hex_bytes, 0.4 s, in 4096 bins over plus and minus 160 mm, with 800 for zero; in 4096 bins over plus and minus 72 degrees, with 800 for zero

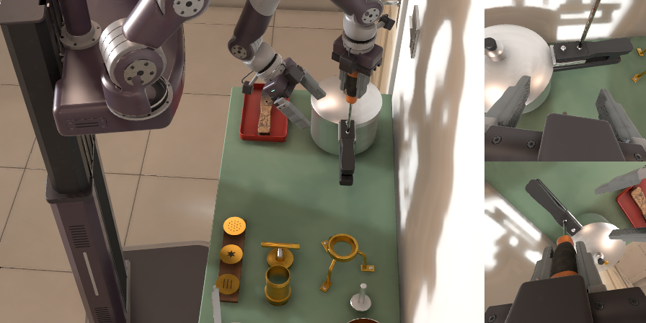R 215 1240 1268, 0 100 0, -80 0 60, 30. L 132 1358 1319, 68 67 -29, -39 1 -92, 93. Base. Camera 1534, -2 76 65, 100 2 0

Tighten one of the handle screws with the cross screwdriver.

7FB8017BB7FF7FE7EAC75800800800800800800036800800800
